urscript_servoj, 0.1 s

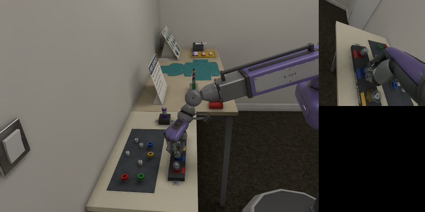R joints -18 75 79 30 -49 -54, 614 265 50, 0 -1 -100, 54 84 -1, 20, tips 15 29 122, 24 64 123, 6 63 123, -8 29 64, -17 31 57. Torso joints 697. Base. Camera 423 1030 671, 28 -84 -46, -96 -29 -6
servoj([-0.3095, 1.3118, 0.079, 0.5163, -0.8564, -0.9445])
rq_move(202)
set_thumb([0.015, 0.029, 0.122])
set_index([0.024, 0.064, 0.123])
set_middle([0.006, 0.063, 0.123])
set_ring([-0.008, 0.029, 0.064])
set_little([-0.017, 0.031, 0.057])
set_torso([0.697])
set_base([0.000, 0.000, 0.0000])

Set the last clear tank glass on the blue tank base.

servoj([-0.3108, 1.3133, 0.079, 0.5147, -0.8573, -0.9420])
rq_move(198)
set_index([0.024, 0.065, 0.123])
set_middle([0.006, 0.064, 0.123])
set_ring([-0.008, 0.028, 0.064])
set_little([-0.018, 0.031, 0.057])
set_base([0.000, 0.000, -0.0001])
